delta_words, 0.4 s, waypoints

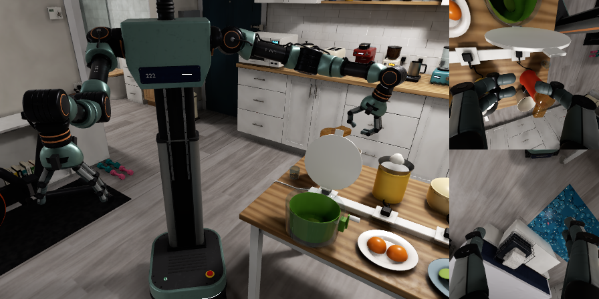R -377 445 623, 0 100 0, 99 0 13, 126, tips 0 -75 146, 12 74 147, -12 74 147. L 515 484 1103, -26 94 21, -71 -33 62, 27, tips 0 24 129, 12 -20 131, -12 -20 131. Camera 858, 0 46 89, 100 1 0

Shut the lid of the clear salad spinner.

R right 1 tipaway 0 L down 1 tipaway 0 close 9t500493498i500506497m500506497
